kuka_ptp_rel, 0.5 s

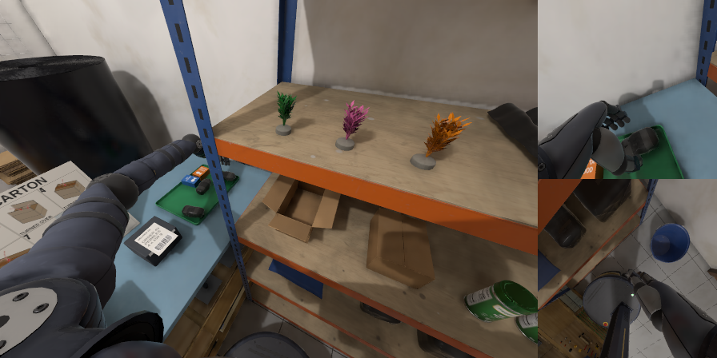R joints 55 124 -124 124 117 -31 52, 91 -381 810, 3 88 -47, 6 -47 -88, 30, tips 56 104 74, 27 144 97, 4 153 102, -18 145 97, -40 122 85. L joints 66 47 -69 49 84 -44 3, 704 428 852, 1 -17 -99, -100 -6 0, 60, tips 15 -10 125, 21 -84 125, 4 -85 126, -13 -85 122, -27 -87 109. Torso joints 684. Base. Head 17 43. Camera 130 25 1401, 70 22 -68, 30 -96 0

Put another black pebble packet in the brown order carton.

R: PTP_REL {A1 -0.05, A2 0.06, A3 0.09, A4 0.06, A5 -0.01, A6 -0.05, A7 0.04}
R: GRIP(29.3)
L: PTP_REL {A1 -3.12, A2 -3.45, A3 0.23, A4 -5.66, A5 2.52, A6 3.89, A7 -4.74}
L: GRIP(59.9)
